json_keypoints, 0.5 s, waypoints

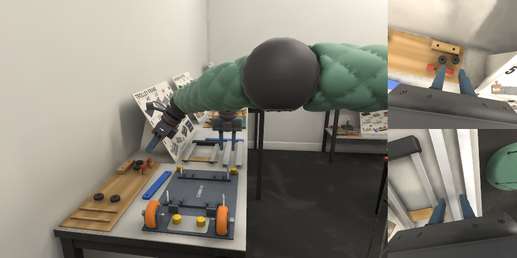R 716 -133 841, 0 0 -100, -100 0 0, 34. L 981 3 882, 60 1 -80, 0 -100 -1, 31. Base. Camera 645 860 1218, 19 -94 -29, -98 -19 -3
{"right": {"points": [715.7, -132.9, 961.2, 742.6, -132.7, 841.2, 688.8, -132.9, 841.2]}, "left": {"points": [908.1, 2.3, 978.1, 980.8, -22.1, 882.3, 980.6, 28.4, 882.6]}, "base": [0.0, 0.0, 0.000]}

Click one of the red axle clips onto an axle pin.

{"right": {"points": [715.3, -131.8, 961.8, 742.1, -131.9, 841.8, 688.3, -132.0, 841.8]}, "left": {"points": [908.5, 9.1, 939.0, 982.1, -16.5, 844.3, 982.3, 34.0, 844.3]}, "base": [0.1, -0.1, -0.001]}
